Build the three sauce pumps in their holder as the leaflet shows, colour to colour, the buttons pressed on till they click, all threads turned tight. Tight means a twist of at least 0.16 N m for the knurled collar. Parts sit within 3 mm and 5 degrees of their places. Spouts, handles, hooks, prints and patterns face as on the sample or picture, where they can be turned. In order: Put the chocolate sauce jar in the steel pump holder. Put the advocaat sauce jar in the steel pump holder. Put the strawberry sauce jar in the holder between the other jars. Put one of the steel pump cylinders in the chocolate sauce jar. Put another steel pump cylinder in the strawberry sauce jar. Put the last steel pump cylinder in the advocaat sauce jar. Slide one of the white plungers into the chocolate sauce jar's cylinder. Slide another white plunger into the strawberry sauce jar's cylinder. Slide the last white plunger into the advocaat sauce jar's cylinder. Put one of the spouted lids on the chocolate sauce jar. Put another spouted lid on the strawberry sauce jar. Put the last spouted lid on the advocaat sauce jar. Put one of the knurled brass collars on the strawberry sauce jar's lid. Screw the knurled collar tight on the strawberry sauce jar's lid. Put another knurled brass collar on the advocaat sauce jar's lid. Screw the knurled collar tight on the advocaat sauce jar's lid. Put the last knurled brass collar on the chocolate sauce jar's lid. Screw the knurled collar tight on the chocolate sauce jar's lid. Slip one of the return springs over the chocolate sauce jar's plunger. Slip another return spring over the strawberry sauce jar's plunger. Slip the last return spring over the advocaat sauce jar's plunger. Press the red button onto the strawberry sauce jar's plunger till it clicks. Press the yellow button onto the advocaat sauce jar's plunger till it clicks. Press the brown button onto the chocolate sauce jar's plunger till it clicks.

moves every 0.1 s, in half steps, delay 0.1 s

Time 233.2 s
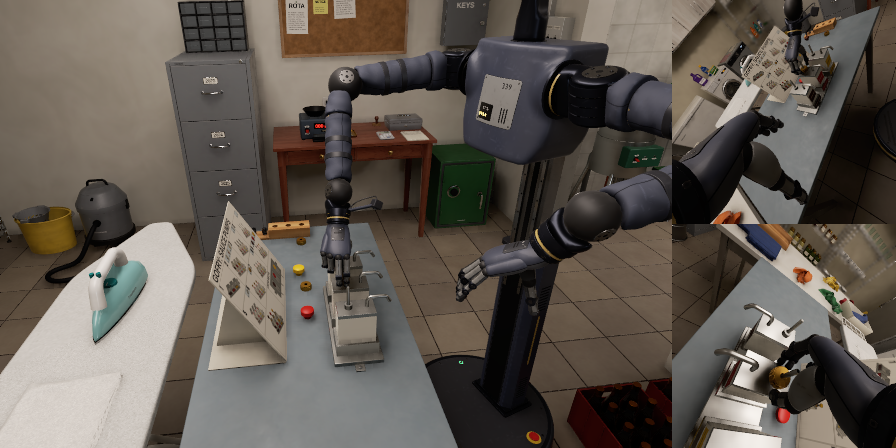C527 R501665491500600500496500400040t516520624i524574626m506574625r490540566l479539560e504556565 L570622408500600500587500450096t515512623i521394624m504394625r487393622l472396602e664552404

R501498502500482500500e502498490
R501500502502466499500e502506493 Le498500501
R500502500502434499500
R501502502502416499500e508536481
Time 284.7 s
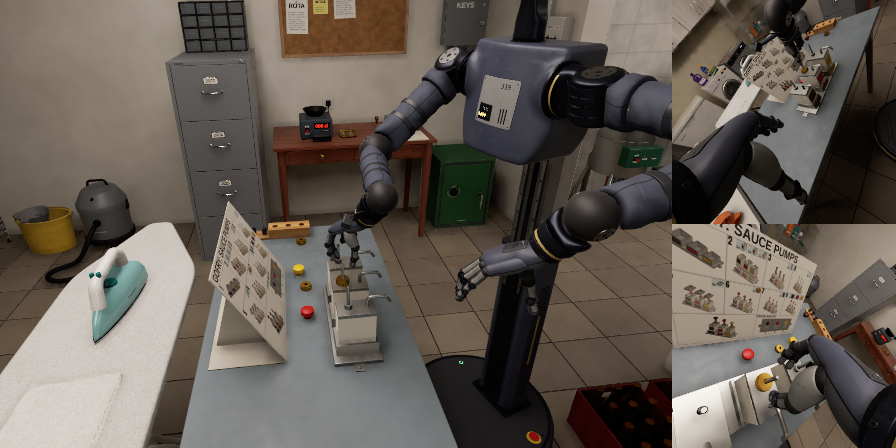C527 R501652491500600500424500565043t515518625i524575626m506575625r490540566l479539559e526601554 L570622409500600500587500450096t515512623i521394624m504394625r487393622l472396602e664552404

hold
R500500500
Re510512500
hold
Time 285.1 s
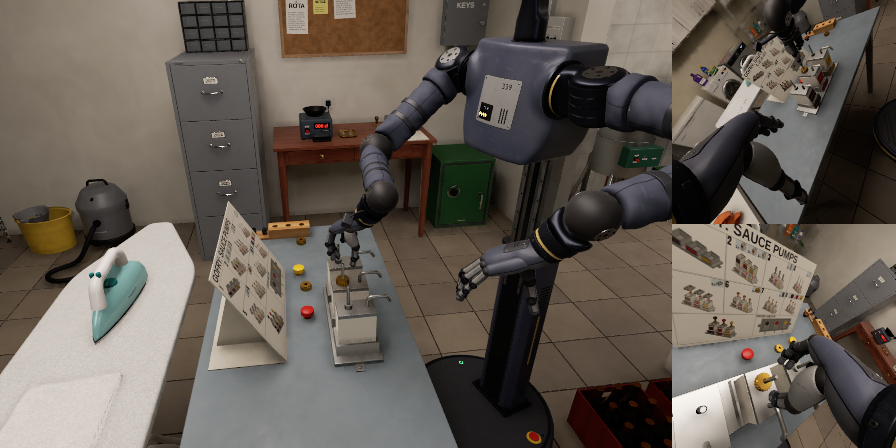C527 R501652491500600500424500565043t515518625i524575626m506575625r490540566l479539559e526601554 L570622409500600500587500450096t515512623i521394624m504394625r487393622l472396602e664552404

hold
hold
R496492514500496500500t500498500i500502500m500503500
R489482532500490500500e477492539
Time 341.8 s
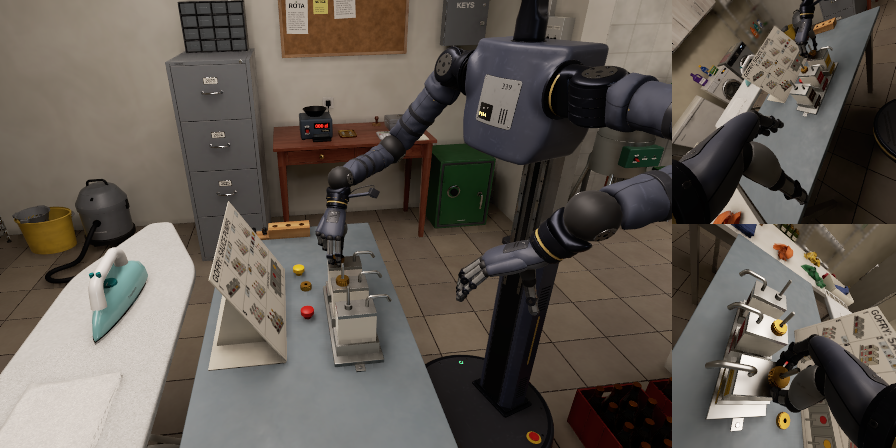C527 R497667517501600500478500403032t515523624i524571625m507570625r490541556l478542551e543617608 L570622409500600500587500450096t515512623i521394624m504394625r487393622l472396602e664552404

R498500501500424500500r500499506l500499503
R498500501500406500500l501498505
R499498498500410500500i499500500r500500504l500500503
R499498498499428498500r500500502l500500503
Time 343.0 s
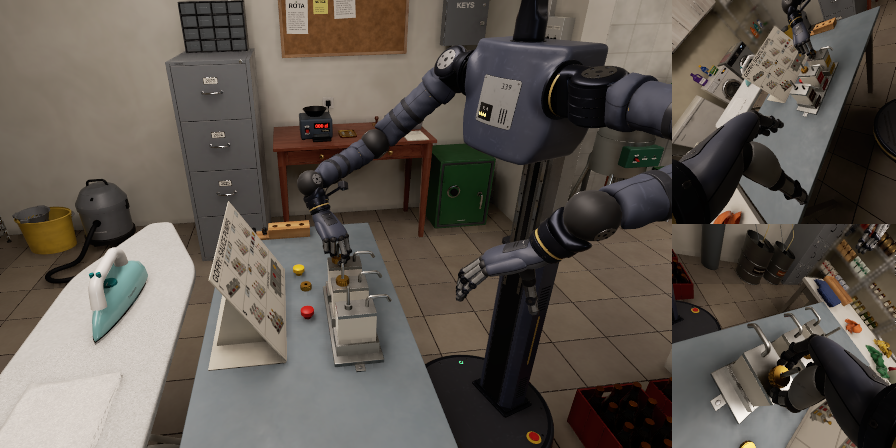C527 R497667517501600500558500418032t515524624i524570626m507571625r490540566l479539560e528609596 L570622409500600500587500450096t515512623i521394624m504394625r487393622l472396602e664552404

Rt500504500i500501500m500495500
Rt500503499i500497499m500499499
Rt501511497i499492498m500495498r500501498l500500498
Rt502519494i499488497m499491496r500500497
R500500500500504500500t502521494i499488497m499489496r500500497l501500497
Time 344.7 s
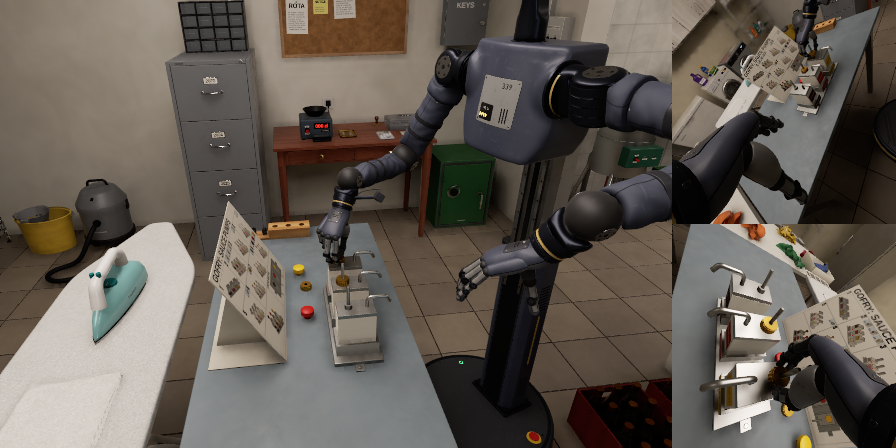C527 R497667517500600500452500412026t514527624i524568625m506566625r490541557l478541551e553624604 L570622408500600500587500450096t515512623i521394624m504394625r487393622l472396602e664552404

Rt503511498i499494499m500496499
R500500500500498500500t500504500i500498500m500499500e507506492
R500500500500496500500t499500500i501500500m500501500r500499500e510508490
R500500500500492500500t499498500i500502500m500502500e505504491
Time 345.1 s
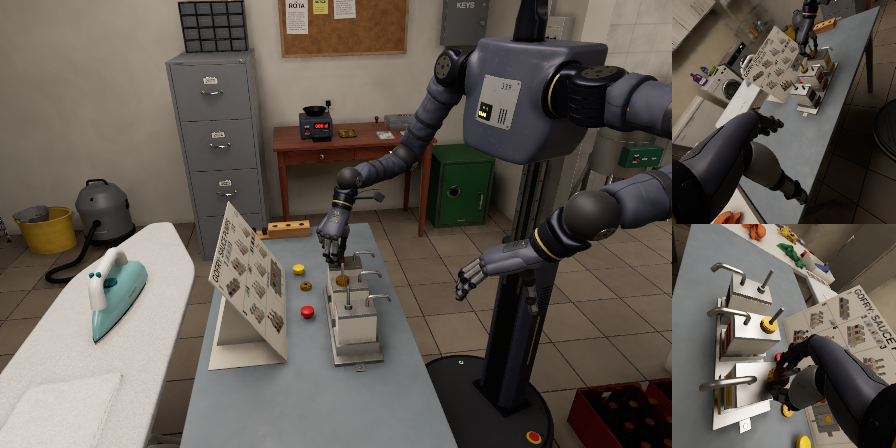C527 R497667517500600500453500412027t515526624i524569626m506567625r490542556l478541551e554625603 L570622409500600500587500450096t515512623i521394624m504394625r487393622l472396602e664552404

R500500500500486500500t499497500i500503500m500503500e498500494
R500502500500468500500t500496500i500504500m500504500
R501502502500448500500t500496500i500503500m500505500r500500503l501498502
R498500501500422500500r500499504l500498505
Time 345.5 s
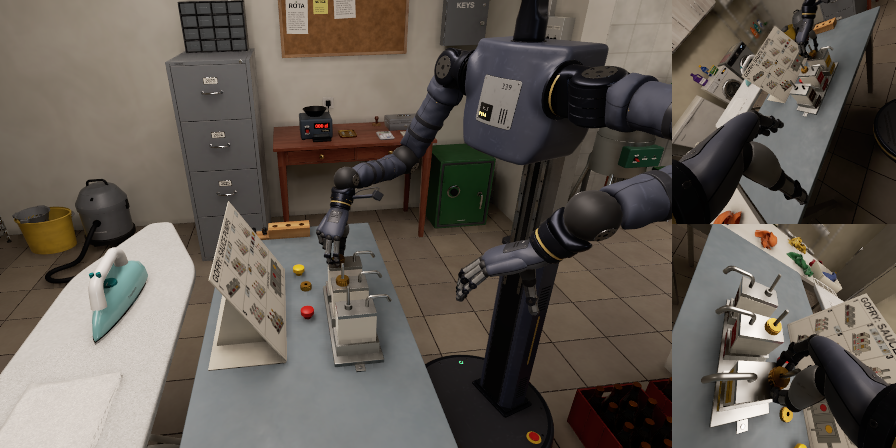C527 R497667517500600500465500406034t514522625i524572626m506570625r490541556l478541551e553624602 L570622409500600500587500450096t515512623i521394624m504394625r487393622l472396602e664552404

R498500501502404499500r500499507l500499504
R496498501500408500500m501501500l500499503
R497498500499428498500r500500504l500500502
R502498499499460498500r500500502
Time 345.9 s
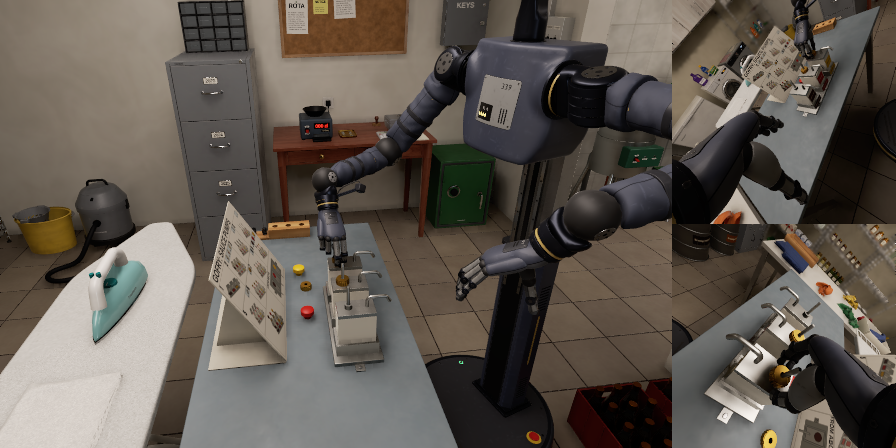C527 R497667517500600501527501404039t515520625i524574626m506574625r490540563l478539555e538616599 L570622409500600500587500450096t515512623i521394624m504394625r487393622l472396602e664552404

R503498500500486500500r500500502l501500502
Rl501500502
R498500501500500500500i499500500
Rl500500502
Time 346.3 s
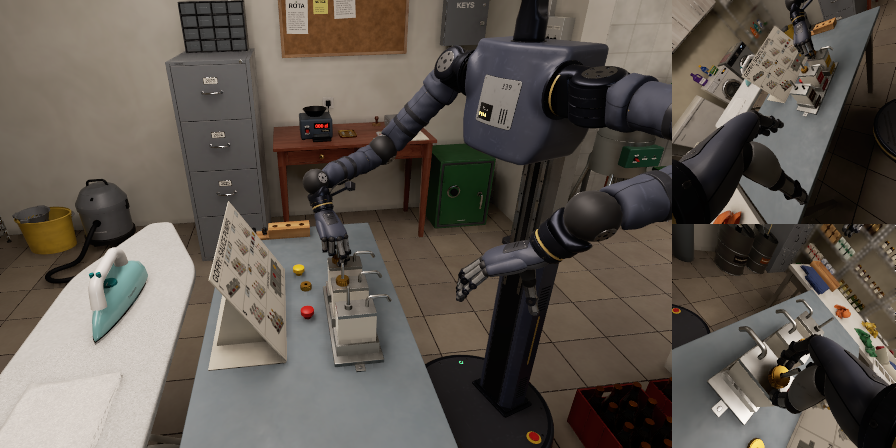C527 R497667517500600500544500410039t515520625i524574626m507574625r490540565l479539558e534614596 L570622409500600500587500450096t515512623i521394624m504394625r487393622l472396602e664552404

hold
Rt500505500i500494500m500496500
Rt500506500m500495500
Ri500493500
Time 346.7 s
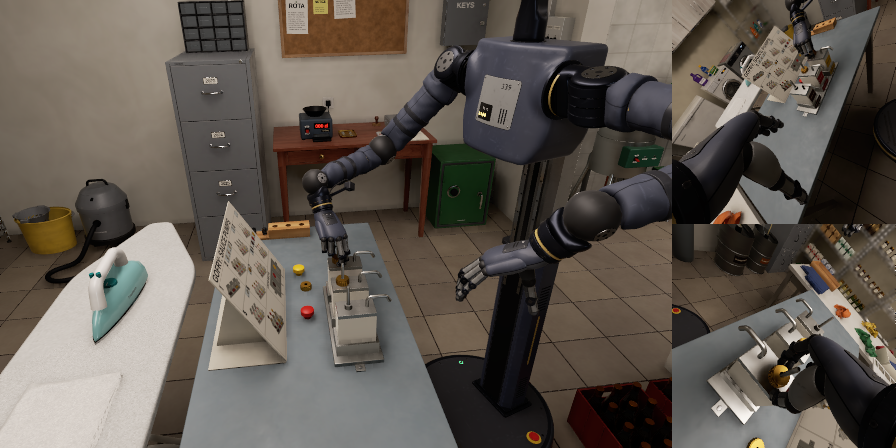C527 R497667517500600500544500410038t515521625i523572626m507573625r490540566l479539560e534614596 L570622409500600500587500450096t515512623i521394624m504394625r487393622l472396602e664552404

R501500502t500505500i500500499m500495500
Rt501500500m500495500
Rt501502499i500498499m499500500
Rt501510498i499491499m500497499r500500499l500500499
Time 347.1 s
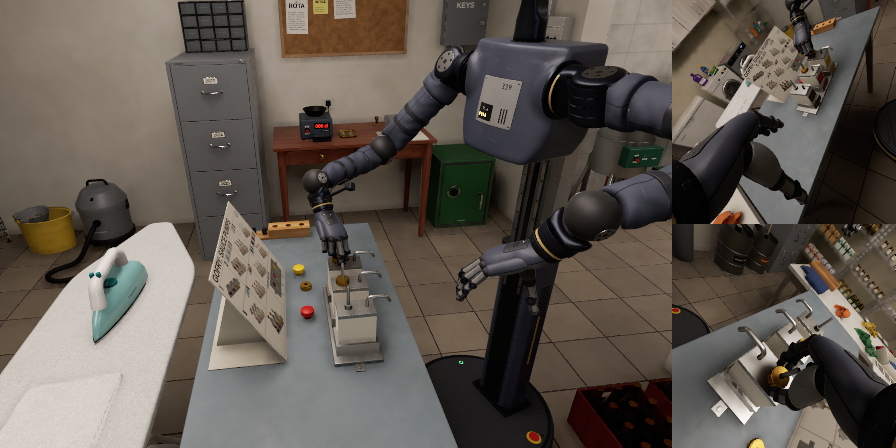C527 R497667517500600500544500410030t514524625i524570625m507568626r490540566l479539560e534614596 L570622409500600500587500450096t515512623i521394624m504394625r487393622l472396602e664552404

Rt501518495i499489498m500494497r500500497l501500497
R501500502500504500500m500493497
R501500502500522500500i499490498r500500497l501501497
R500498500500546500500r500500497l501500497
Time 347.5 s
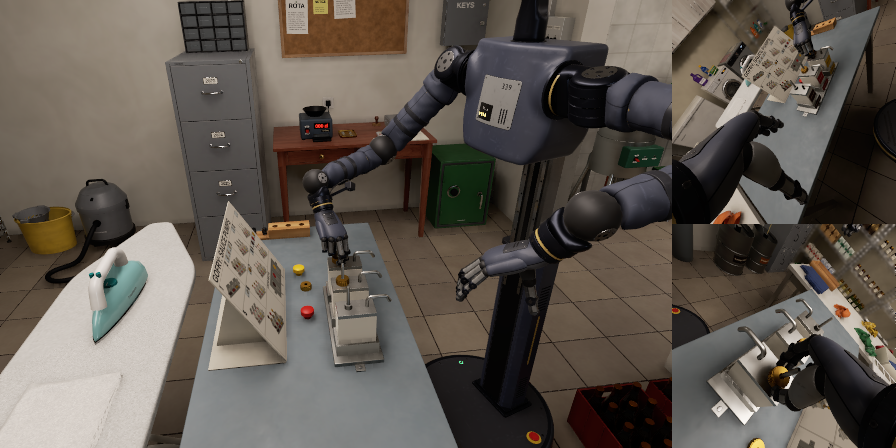C527 R497667517500600500543500410028t514526624i524568626m506568625r490540563l479539557e534615597 L570622409500600500587500450096t515512623i521394624m504394625r487393622l472396602e664552404

R502498499500574500500t503517496m500493498
R503498500500592500500t504518496i498489497m500493498r500500497l500500498
R503498500500586500500t505519495m500492498l500500498
R502498499498568501500t506521494i498488497m499491497r500501497l500500498
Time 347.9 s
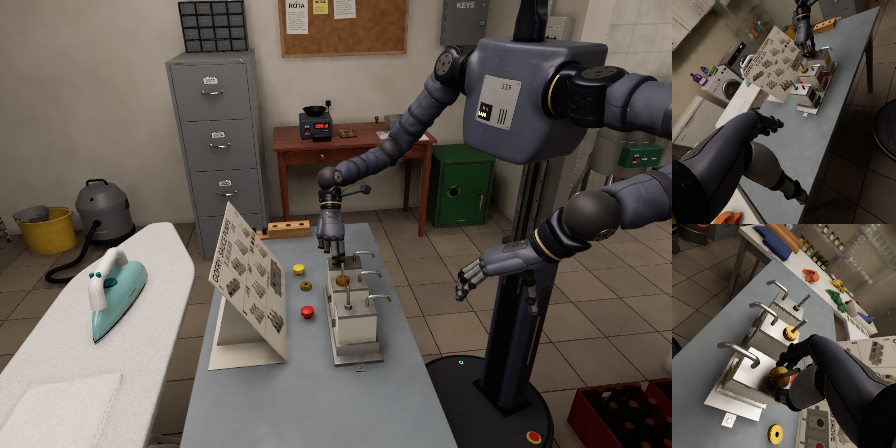C527 R497667517501600500494500400027t512526624i524568626m506567625r490540560l479539554e543619604 L570622409500600500587500450096t515512623i521394624m504394625r487393622l472396602e664552404

R502498499498538501500t507523493i498487496m499490496l500501498
R502498499501514502500
Rt506519495i498488497m500493498r499501499
R500500500t505516496i498490498m500495499l500501499
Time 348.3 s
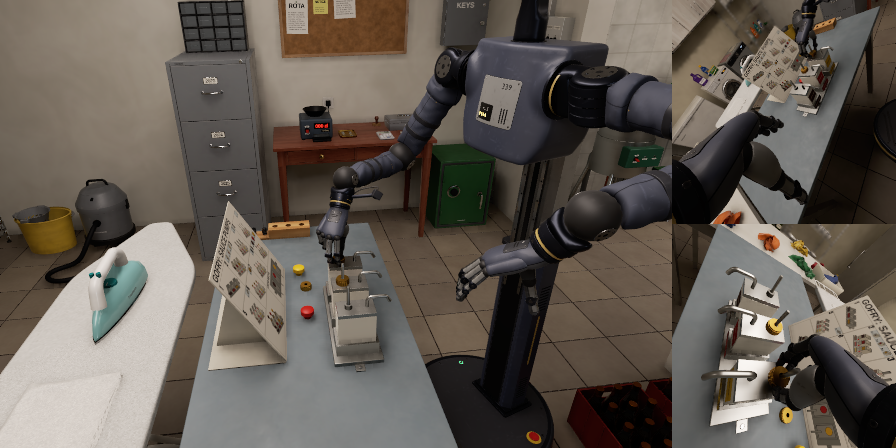C527 R497667517500600500462500407026t513526624i525568626m506566624r491541557l479540552e551623604 L570622409500600500587500450096t515512623i521394624m504394625r487393622l472396602e664552404

Rt504512497i498492498m500496499r500501499
R500498500500498500500t501504499i499497499m500498499r501500500
R502500499500494500500t500499500i500500499m500500499l500499501
R500500500500490500500t500498500i500502500m500502500r500499501
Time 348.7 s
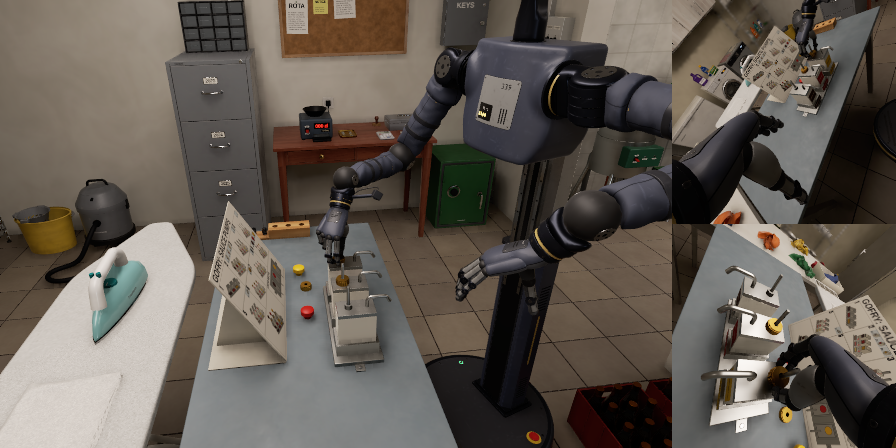C527 R497667517500600500463500407027t514525624i524568626m506567625r490541556l478541551e551623604 L570622409500600500587500450096t515512623i521394624m504394625r487393622l472396602e664552404

R501498502500486500500t500497500i500503500m500503500
R501498502500472500500t500497500i500504500m500504500
R500500500500456500500t501496500i500504500m500506500r500500503l500500502
R500502500502432499500m501505500r500499504l500500503
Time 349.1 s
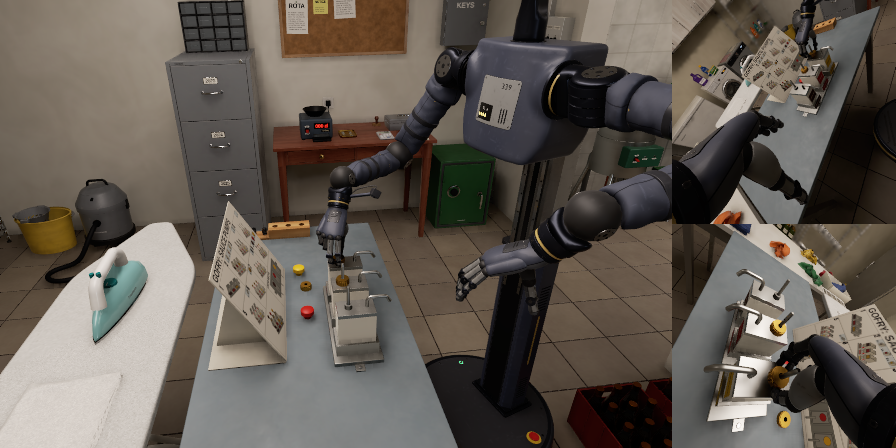C527 R498667517500600500475500403034t513522624i525572626m506570625r491540557l478540552e548621605 L570622409500600500587500450096t515512623i521394624m504394625r487393622l472396602e664552404

R498502501502414499500i499501500m501502501r500500507l500499502
R497500500499404498500t501500500l501498503
R499498498499404498500l501498503
R499498498500418500500r499500502
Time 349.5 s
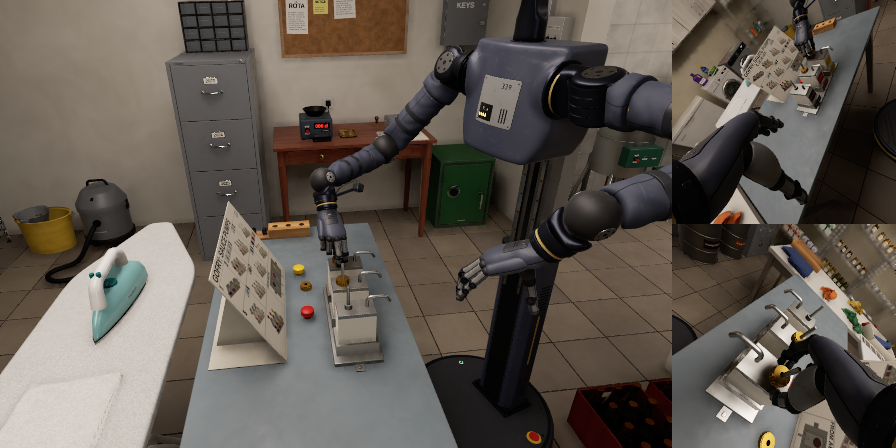C527 R497667517500600501534501406040t514520624i524574626m507574625r491540564l478539555e535614599 L570622409500600500587500450096t515512623i521394624m504394625r487393622l472396602e664552404

R500498500500438500500l500500502
R500498500500466500500
hold
R501500502500498500500l500501501
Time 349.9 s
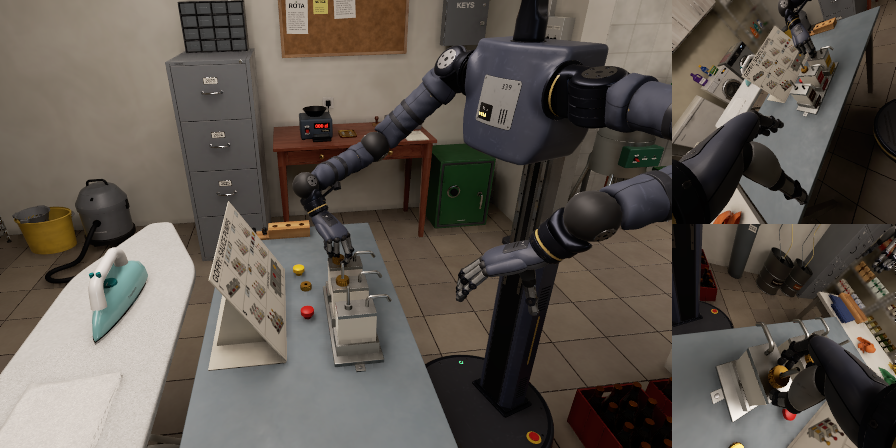C527 R497667517500600501573500431039t515520624i524574626m507574626r490540566l479538558e527609589 L570622408500600500587500450096t515512623i521394624m504394625r487393622l472396602e664552404

hold
hold
Rt500504500i500495500m500495500
Rt500505500i500494500m500494500
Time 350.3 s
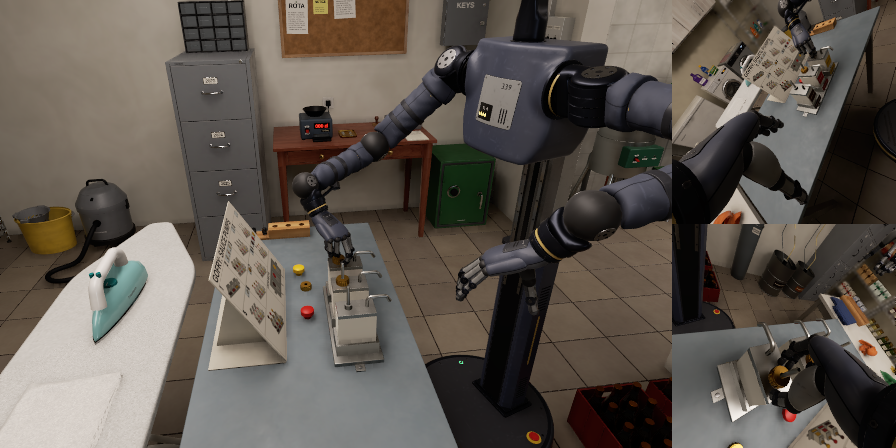C527 R497667517500600501573500432039t515520624i524574626m507574626r490540566l478539559e527609589 L570622409500600500587500450096t515512623i521394624m504394625r487393622l472396602e664552404

Rt500505500i500494500m500494500
Rt500504500i500494500m500494500
Rt500503499i500497499m500497499
Rt501512497i499494498m499494497r500501498l501500499
Rt502521494i499491497m499491496r500500497l501500497
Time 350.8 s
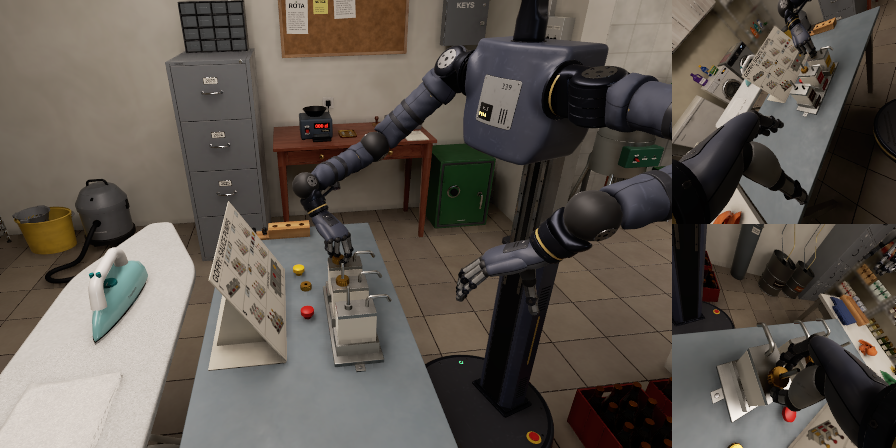C527 R497667517500600501573500432029t515524624i524568626m507567626r490540566l478539559e527609589 L570622409500600500587500450096t515512623i521394624m504394625r487393622l472396602e664552404

Rt502523493i499490497m499490496
R500500500500504500500t502523493i499489497m500489496r500500497l501500497
R500500500500522500500i498489497r500500497
R501498502500542500500t502519495i498490498m500491497l501501498e526520533
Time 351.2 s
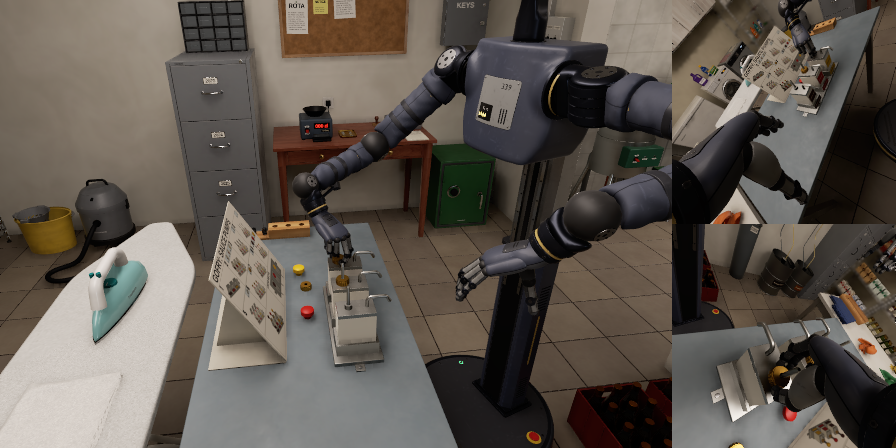C527 R497667517500600501571500430027t514526624i524567625m506567625r490540562l479539556e527609589 L570622409500600500587500450096t515512623i521394624m504394625r487393622l472396602e664552404

R501500502500568500500t503516496i498492498m500492497r500500497l500500498
R503500500500588500500m500493497l500500498
R503500500498598501500t503517496r500501497l500500498
R503500500498596501500t503520495i499491498m499491497l500501498e566534544
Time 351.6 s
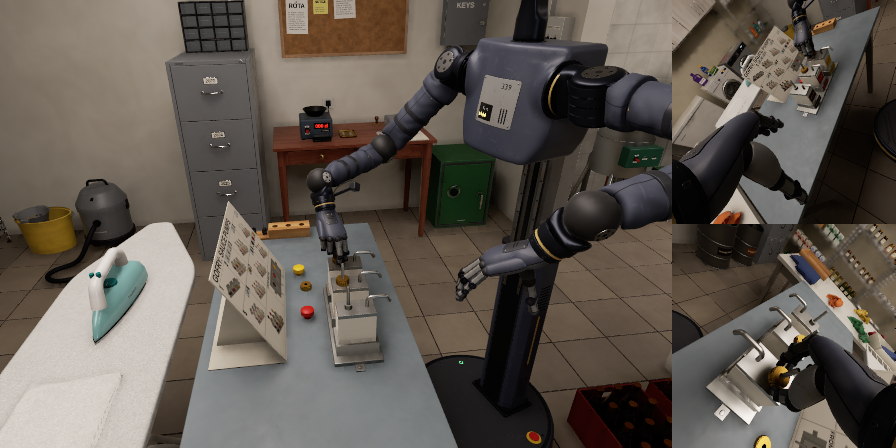C527 R497667517501600501524501403027t515525624i524567625m507567625r490540559l479539553e535614599 L570622409500600500587500450096t515512623i521394624m504394625r487393622l472396602e664552404

R503500500500582500500t503522494i499489497m499490497r500501498
R502500499500564500500t503523493r500501498l500501499
R502500499500536500500t503522493i498488497m500489496l500501499
R502500499500512500500r500501499
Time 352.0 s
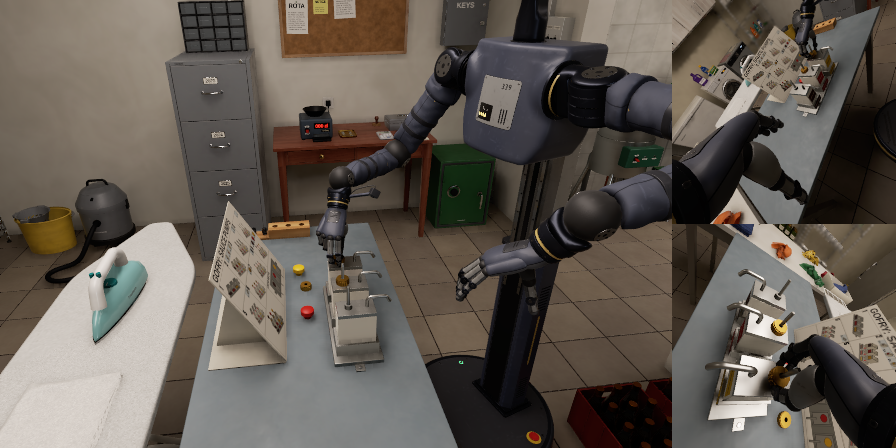C527 R498667517501600500470500405026t514526624i524567625m506567625r490541557l478541551e547621605 L570622409500600500587500450096t515512623i521394624m504394625r487393622l472396602e664552404

Rt503519495i498490498m500491497r500502499
Rt503515496i499492498m500493497l500501500
hold
hold
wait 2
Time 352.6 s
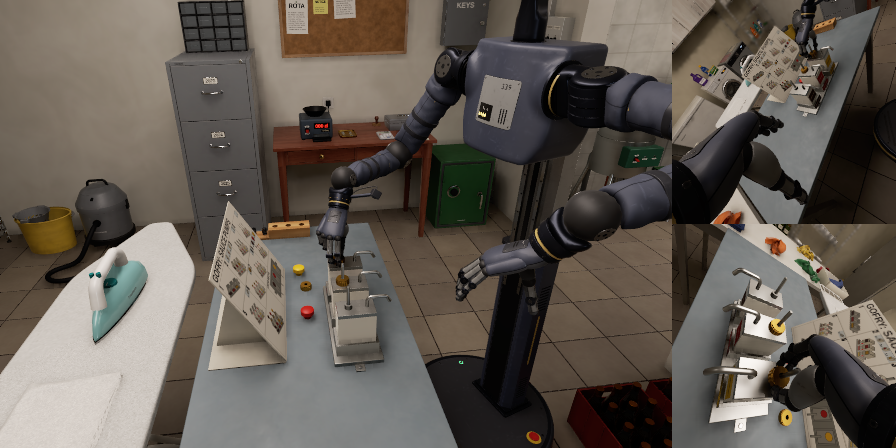C527 R498667517501600500468500405027t515526624i524568626m506567625r490543556l478542551e549621605 L570622409500600500587500450096t515512623i521394624m504394625r487393622l472396602e664552404

R503500500
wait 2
Rt502513497i499493498m500494498
R502498499500496500500t501504499i500498499m500498499
R502498499500492500500t500499500i500501500m500501500
R500500500500486500500t500498500i500502500m500502500
R501500502500470500500t500497500i500503500m500503500
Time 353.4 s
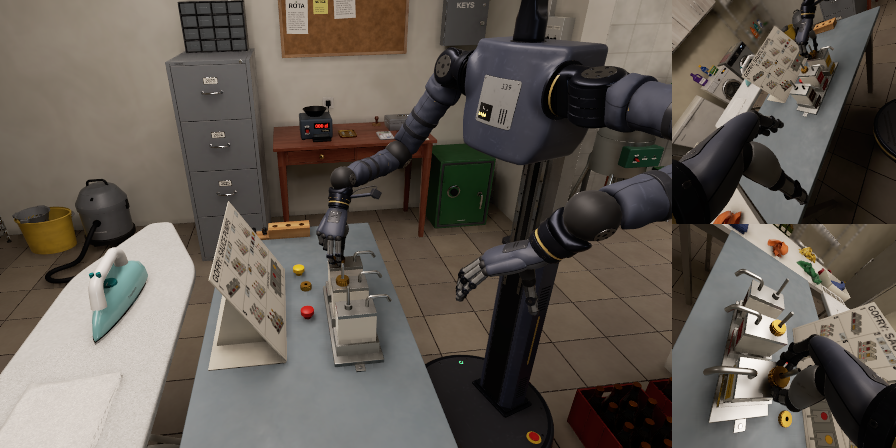C527 R498667517501600500471500404029t515524624i524569625m506568625r490543556l478542551e548621605 L570622409500600500587500450096t515512623i521394624m504394625r487393622l472396602e664552404

R501500502500452500500t500496500i500504500m500504500
R498500501500430500500i500504500m500505500r500498504l501498503
R497500500500410500500m500504500l500499503
R497498500500400500500m500502500r500498507l500499504
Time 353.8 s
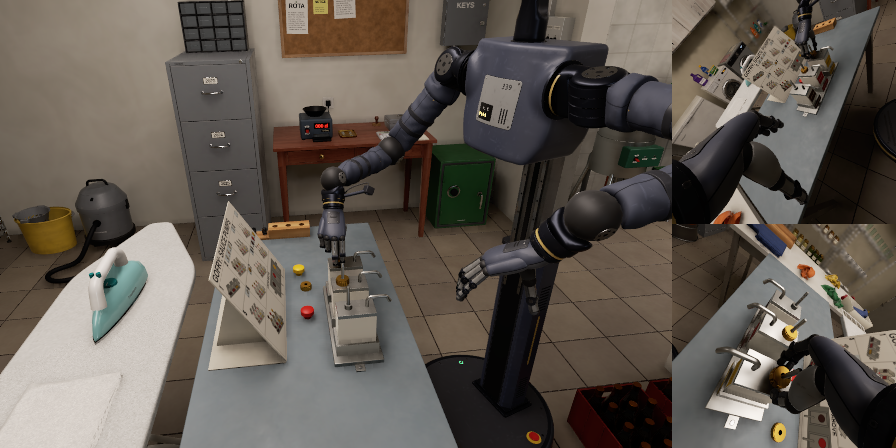C527 R498667517501600500506500400038t515521624i524573625m506573625r490543557l478542551e540617604 L570622409500600500587500450096t515512623i521394624m504394625r487393622l472396602e664552404

R499498498500402500500r500500504l500499502
R500498497500416500500m500499500r500500504l501498504
R499498498500434500500
R500498500500462500500r500500502l501499503
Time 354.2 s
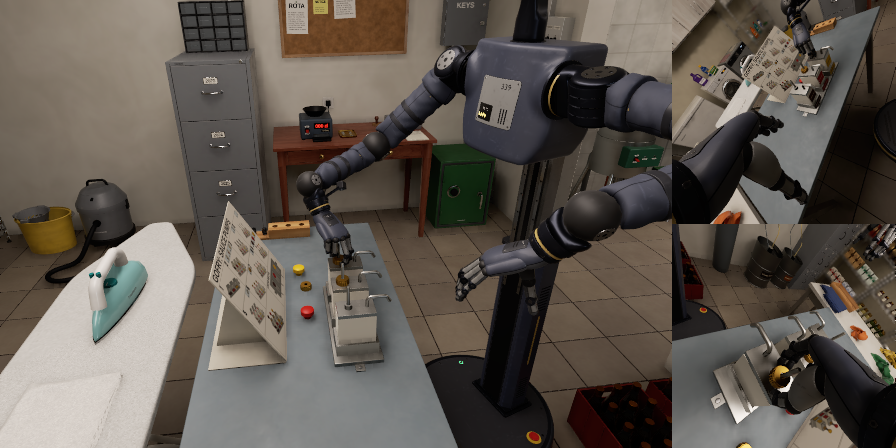C527 R498667517500600501569500427040t515520624i524574625m506574625r490541563l478540556e527610591 L570622409500600500587500450096t515512623i521394624m504394625r487393622l472396602e664552404

Rr500500502
Rr500499501l500500501
Rr500499501
Rt500504500i500495500m500496500l500500501
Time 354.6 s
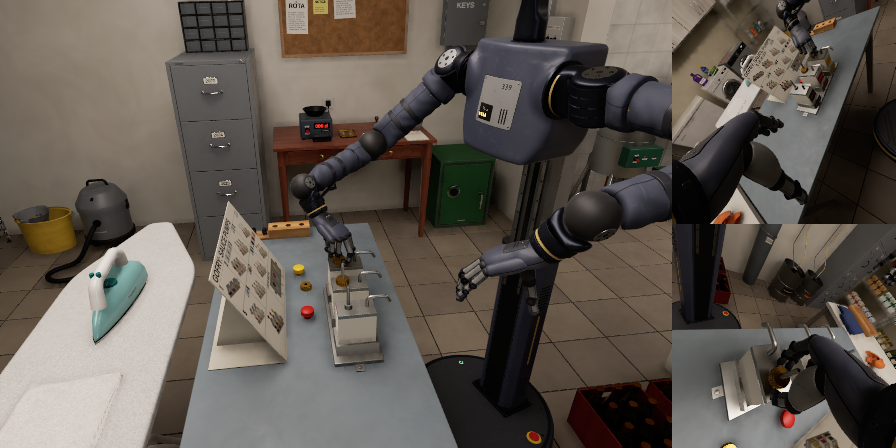C527 R498667517500600501580500440039t515520624i524574625m506574625r490541566l479539559e525608587 L570622409500600500587500450096t515512623i521394624m504394625r487393622l472396602e664552404

Rt500505500m500495500
Ri500495500m500495500
Rt500504500i500494500m500498500
Rt500504500i500497500m500501500
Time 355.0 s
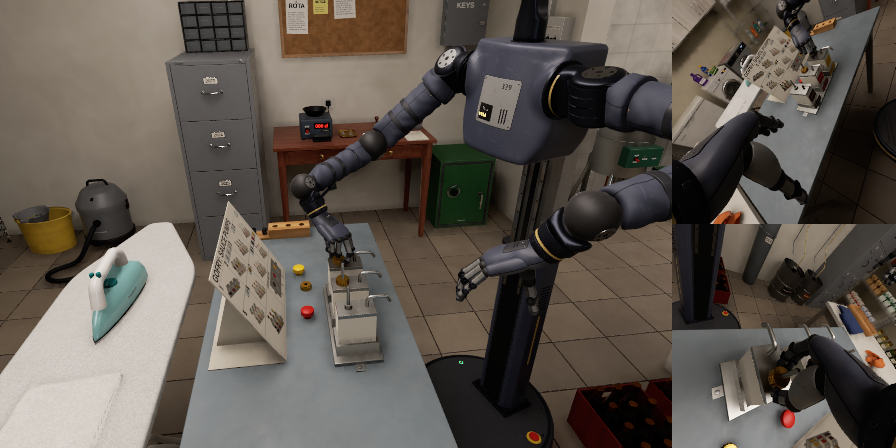C527 R498667517500600501580500440031t515524624i524569626m506569626r490540566l479539560e525608587 L570622408500600500587500450096t515512623i521394624m504394625r487393622l472396602e664552404

Ri499498499m500497499
Rt501512497i499494498m500493498r500500498l500501498
Rt502520494i498489497m500489496r500500497l501500497
R500500500500504500500t502521493m500489496l501501497
R500500500500522500500t502522493i498488497m500488496r500500497l501501497
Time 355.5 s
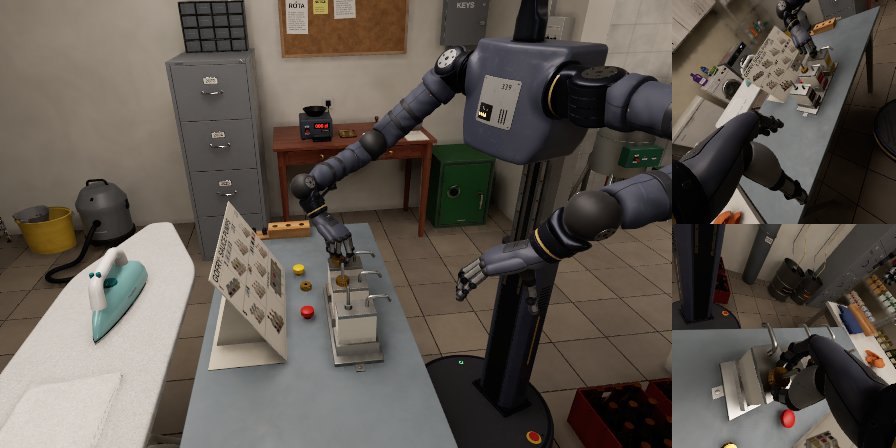C527 R498667517500600501580500440027t515526624i524568625m506569625r490540564l479539558e525608587 L570622409500600500587500450096t515512623i521394624m504394625r487393622l472396602e664552404

R503500500500544500500r500500497
R503500500500570500500m499488496r500500497l500500498e542530556
R501500502500590500500r500500497l500500498
R501502502498600501500
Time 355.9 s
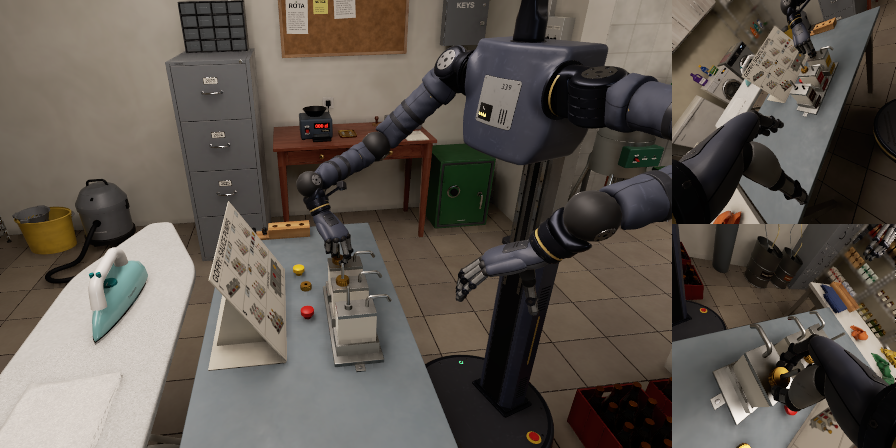C527 R498667517500600501557501418026t514526624i524567625m507568625r491540561l479540555e530611595 L570622409500600500587500450096t515512623i521394624m504394625r487393622l472396602e664552404

R501502502498600501500t503522493r500501497l500501498
R503500500500586500500
R502500499500566500500
R502500499500538500500r499501499l500501499
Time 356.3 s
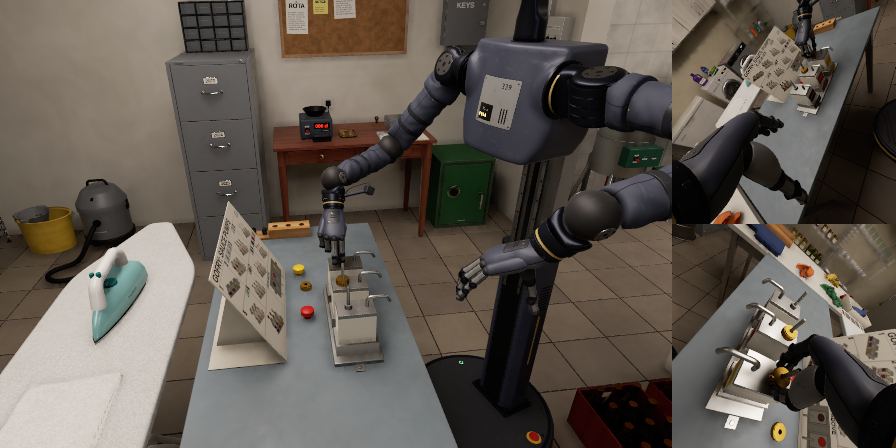C527 R498667517501600500490500401026t514526624i523567625m506568625r491541558l479541552e542618606 L570622409500600500587500450096t515512623i521394624m504394625r487393622l472396602e664552404

hold
R500500500
Rr500501499
Rt502517495i499492498m500491497
